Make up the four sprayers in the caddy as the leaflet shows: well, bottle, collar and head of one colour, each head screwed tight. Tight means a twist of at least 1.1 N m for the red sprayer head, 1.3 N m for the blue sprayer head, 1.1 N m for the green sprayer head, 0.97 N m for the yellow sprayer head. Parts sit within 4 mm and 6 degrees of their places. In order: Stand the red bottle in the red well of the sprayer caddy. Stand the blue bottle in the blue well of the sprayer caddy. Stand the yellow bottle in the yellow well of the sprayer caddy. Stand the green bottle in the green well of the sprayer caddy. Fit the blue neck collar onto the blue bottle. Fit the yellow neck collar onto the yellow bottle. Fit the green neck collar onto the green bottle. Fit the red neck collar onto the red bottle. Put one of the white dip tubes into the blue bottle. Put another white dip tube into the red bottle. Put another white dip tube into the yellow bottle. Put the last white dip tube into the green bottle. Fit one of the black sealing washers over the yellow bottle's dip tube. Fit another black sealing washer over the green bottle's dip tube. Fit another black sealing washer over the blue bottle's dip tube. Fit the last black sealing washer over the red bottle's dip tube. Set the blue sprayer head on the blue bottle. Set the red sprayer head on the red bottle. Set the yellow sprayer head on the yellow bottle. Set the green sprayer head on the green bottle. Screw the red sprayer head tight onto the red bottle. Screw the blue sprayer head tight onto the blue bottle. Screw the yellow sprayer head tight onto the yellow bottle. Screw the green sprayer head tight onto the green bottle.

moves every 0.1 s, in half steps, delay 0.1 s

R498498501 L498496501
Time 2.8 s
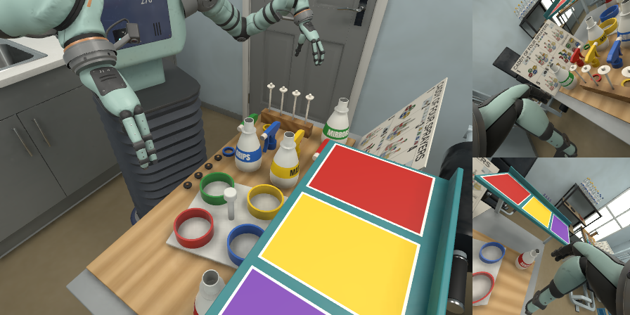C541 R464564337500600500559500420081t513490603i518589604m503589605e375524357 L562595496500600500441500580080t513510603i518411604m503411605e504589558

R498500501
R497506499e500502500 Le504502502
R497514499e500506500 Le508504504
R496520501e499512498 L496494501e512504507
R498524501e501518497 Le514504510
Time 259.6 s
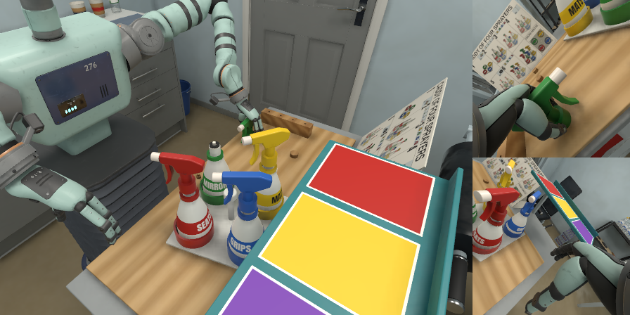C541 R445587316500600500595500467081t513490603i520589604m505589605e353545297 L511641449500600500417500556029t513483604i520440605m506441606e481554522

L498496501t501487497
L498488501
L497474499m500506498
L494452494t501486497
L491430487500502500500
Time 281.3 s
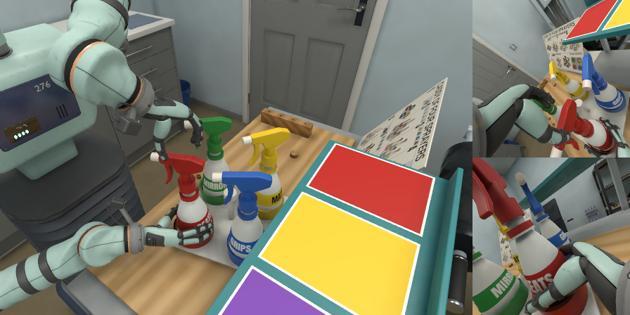C541 R475632353556524579582500443081t513490603i520589604m505590605e364630304 L476579353500600500426500432054t513494605i520427605m506427606e450506405

R501496502
hold
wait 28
R501498504 L498500501
R508498512 L495508503
R514496517 L492516506
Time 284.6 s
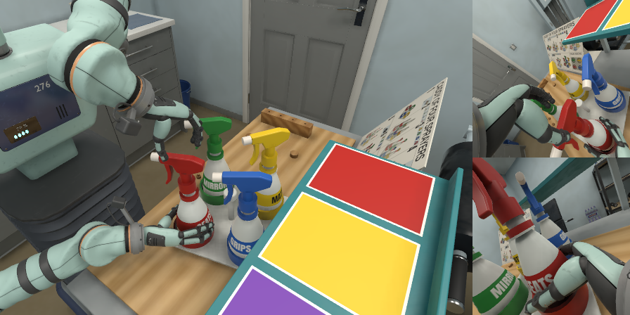C541 R476632353556524579582500443081t513490603i520589604m505590605e365630305 L476579353501600500426500432054t513494605i520427605m506427606e450506405

R509496513 L493518504499500503500
R503498508t500508501i500493501m500497500 L498518504e501508490
Rt500513501i500495501m500492500 L499516503500500500500
Rt500504501m500488500 L498512501
Rm500488500 L498508501
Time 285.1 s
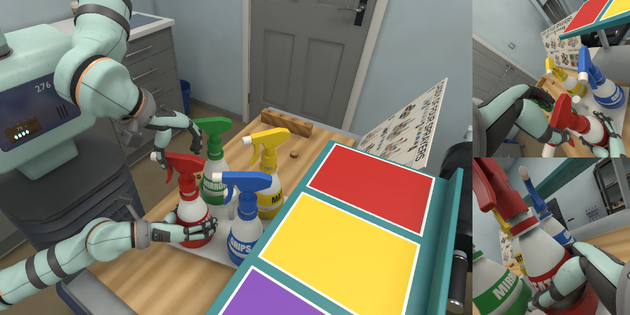C541 R478632356556524579582500443079t513494604i520585605m505587605e367631307 L475584353500600500426500432054t513494605i520427605m506427606e450507403

Rm500488500 L499506503
Rt500512501i499495501m500499500 L499504503
Rt501528501i499489502m500495500 L499502503
R496496501t501541498i499482502m500489499 L497500502
R496498501t501538496i499481501m500483498 L497500502500508500500t500497500i500504500m500503500
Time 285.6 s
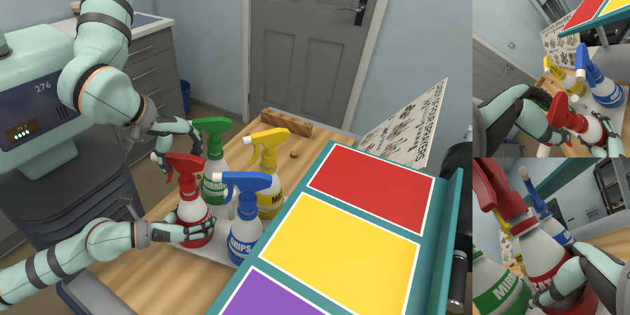C541 R478632356556524579582500443071t513498604i520582605m505580605e367631307 L475587353500600500426500432054t513494605i520427605m506427606e450508402

R496502501i499481501m499482498 L499500503500544500500t500491500i500509500m500509500
R498508501 L503498505500582500500t500488500i500512500m500512500
R499512503m499481498 L503498505498600501500t500497500i500502500m500502499
R499514503 L502498503498604501500t500488498i499506499m499504498
R499514503 L504498502498606501500t500476494i499512498m499508497
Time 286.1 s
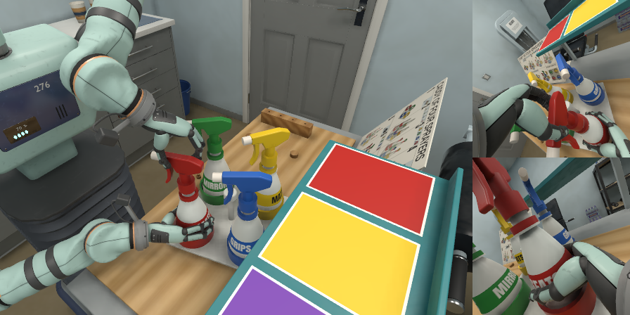C541 R477632355556524579582500443065t516503604i521580605m506580605e366631307 L475587353500600500402500479039t514487605i520434605m506436606e459508414

Rt499534496i497483502m499483498 L504500499498604501500t501469490i499518497m499514496
L504500499498604501500t500474492i499518497m500511497
L504498499498604501500t499479492i499523494m500510497
L504498499498604501500t498487496i500518497m500505500
L504500499498604501500t498490497i500515497m500503500
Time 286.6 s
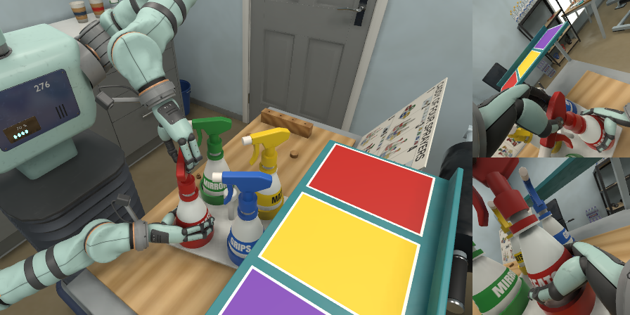C541 R477632355556524579582499443066t518503604i522581605m507580605e366631307 L475587353500600501430499571017t515473602i519437605m505448601e478522439

L503500498498604501500t498495499i500511498m500499501
L503500498499606503500t498498500i499508499m500497502
L502500496499606503500t498500500i499507499m500495502
L501500494499604503500t498501500i499506499m500495502
L499500496499606503500t498501500i500505499
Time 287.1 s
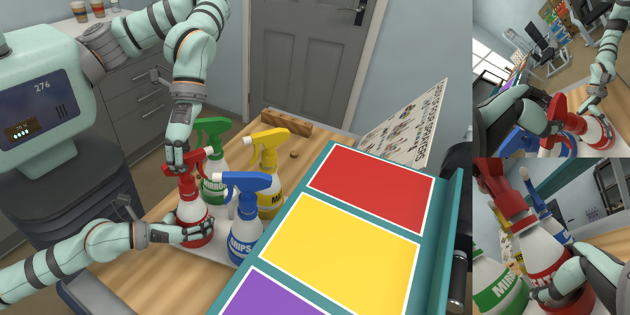C541 R477632356556525579582499442066t518503604i522581605m507580605e366632307 L476587352501600500522499598021t514476604i520439606m505447604e486540447

L498498497499590503500i500503499
L499488498501512502500t499499500i500501500m500501500e499496488
L501476502501428502500t499499500i500499500e488454539
L501458504501394502500t499500499i500498500m500500499e476426550
L499452506499386503500t500502500i500496500m500498500
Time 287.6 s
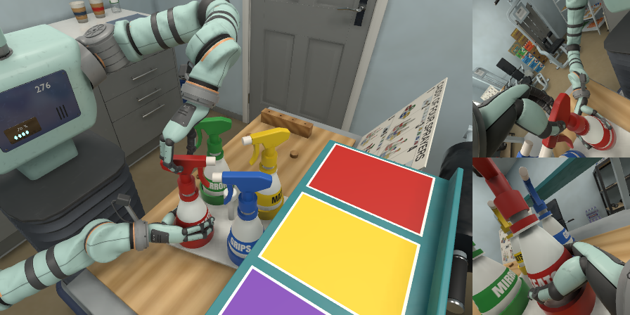C541 R477632356556524579582499442066t518502604i522581605m507580605e366632307 L476585352501600500549499587023t514478604i520440605m505444605e487544444

L498468504499384503500t499509500i500492500m500491500
L498488501500384500500t499514501i500488500m500485501
L498496501502384499500t499515501i500488500m500484501
L498496501500384500500i500493500
L498496501501382497500t500506500
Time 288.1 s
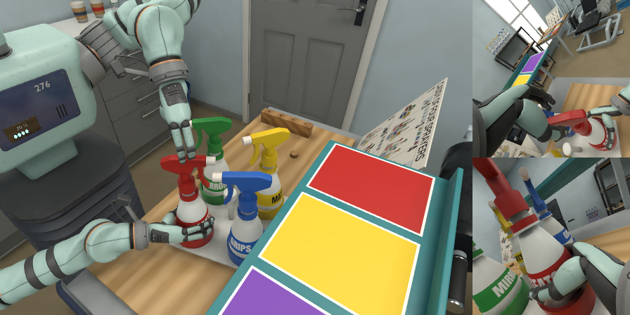C541 R477632356556524579582499443066t518503604i522581605m507580605e366631307 L476579353499600500446499584047t513490605i520428606m505431605e477521445

L498498501502382496500e419420396
L497498499503382498500
L497496499502382499500
L498496501503382498500
L498498501503390498500
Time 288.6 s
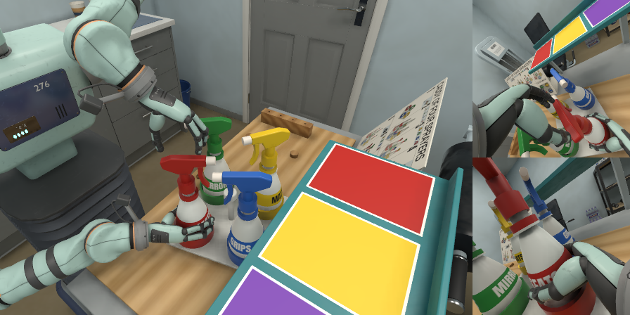C541 R477632356556524579582499443066t518503604i522581605m507580605e366631307 L475579353498600499401498489057t513495605i520425606m505426605e457503419

L496512498501432497500
L497530499
L499536503
L502534503
L501520502
